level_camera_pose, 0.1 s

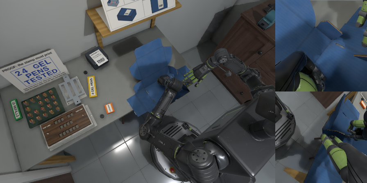R 454 868 494, 17 96 23, -83 26 -50, 30, tips 56 104 74, 28 144 96, 4 154 102, -18 145 97, -40 123 86. L 236 911 445, 3 100 -7, 23 -8 -97, 0, tips 21 -44 80, 17 -51 125, 6 -44 74, -10 -40 67, -22 -39 60. Base. Camera 1668, 5 91 40, 100 -6 0
R614717373517596523417526450030t500500500i500500500m500500500r500500500l500500500 L559728361503600493523492403000t500500500i500500500m500500500r500500500l500500500 B500500500

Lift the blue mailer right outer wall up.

R621719375513597519415521452029m500499500r500499501l500501498 L560731360503599490522490403000i498494501m500501500l500500501
